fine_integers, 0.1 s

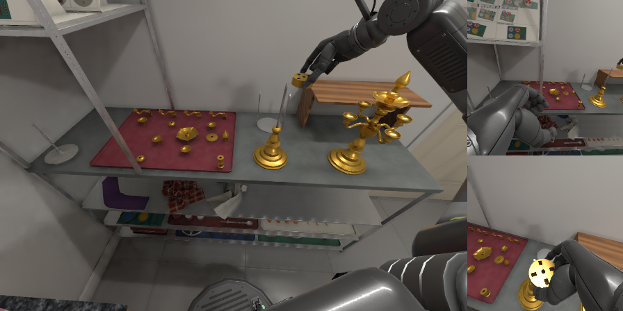R 485 -365 365, 18 44 -88, 91 -41 -1, 34, tips 14 14 125, 15 81 126, 7 45 63, -10 43 56, -22 42 51. L 302 318 365, 8 -70 -71, -98 10 -20, 40, tips 15 -20 124, 21 -74 125, 4 -74 125, -12 -75 122, -27 -77 109. Base. Head -18 45. Camera 78 -25 561, 66 -22 -72, -31 -95 1
48470,-36492,36459,-23519,-15198,-5870,3432,1429,1356,12454,1452,8078,12561,669,4496,6270,-1035,4308,5619,-2207,4217,5103,30154,31836,36458,16530,-19733,8742,3952,1519,-1973,12403,2098,-7434,12513,408,-7416,12505,-1241,-7486,12165,-2745,-7674,10890,0,0,0,-3122,7835

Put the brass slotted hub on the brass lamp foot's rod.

51426,-35802,36019,-24006,-14675,-6088,1932,1611,3188,12217,1607,6276,12250,669,4498,6262,-1066,4253,5571,-2170,4218,5108,30171,31828,36499,16524,-19735,8745,3964,1532,-1949,12406,2095,-7440,12510,410,-7434,12510,-1242,-7459,12163,-2739,-7733,10894,-2,1,-4,-3118,7834
